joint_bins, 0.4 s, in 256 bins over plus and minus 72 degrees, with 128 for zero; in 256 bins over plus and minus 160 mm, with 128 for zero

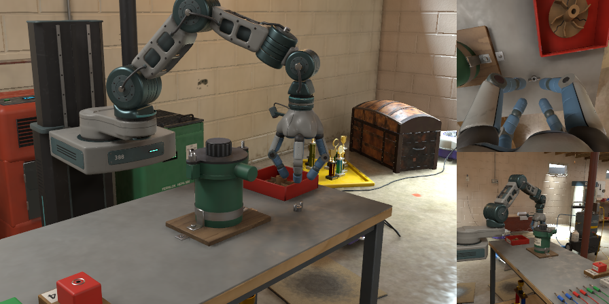R joints -5 -25 37 84 0 60 -12, 617 232 100, -1 0 -100, 75 66 -1, 43, tips 0 -31 157, 30 0 157, 0 31 157, -30 0 157. Torso joints 577. Base. Camera 1438 -670 486, -74 62 -27, 64 77 0

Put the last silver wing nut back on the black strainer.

129 126 137 129 129 117 116 68 128 128 128 128 128 128 128 128 128 128 128 128 128 128 128 128
